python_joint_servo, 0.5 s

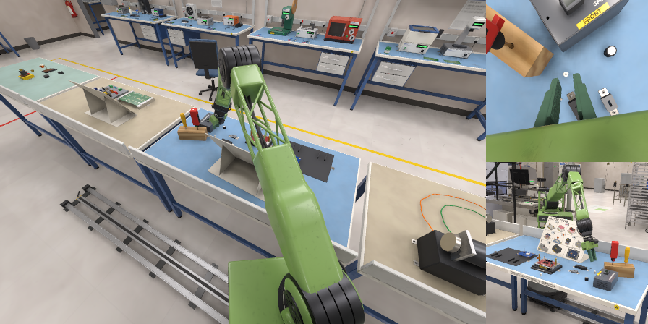R joints -14 60 79 30 22 126, 1063 301 80, 31 27 -91, 66 -75 0, 22. Torso joints 816. Base. Camera 19 189 852, 67 -5 -74, -8 -100 0
arm.servo_j([-0.248, 1.047, 1.378, 0.527, 0.382, 2.206])
arm.gripper.move(0.022)
torso.move(0.816)
base.move(0.000, 0.000, 0.000)

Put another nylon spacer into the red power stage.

arm.servo_j([-0.258, 1.102, 1.349, 0.566, 0.356, 2.169])
